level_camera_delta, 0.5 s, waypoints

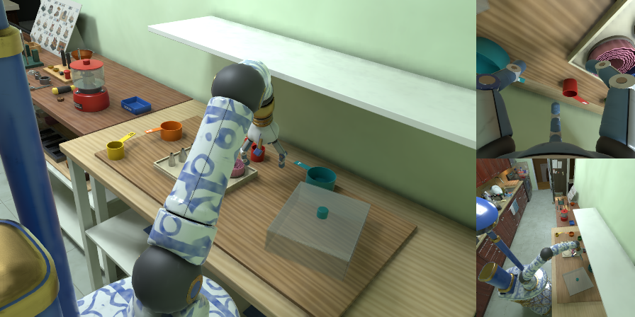R 123 623 1043, 17 94 31, -75 -8 66, 103, tips 0 -60 147, 52 30 147, -52 30 146. Base. Camera 1585, 3 52 85, 100 -6 0

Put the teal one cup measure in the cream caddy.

R677497476528483481501t500500500i500500500m499500500 B500500500
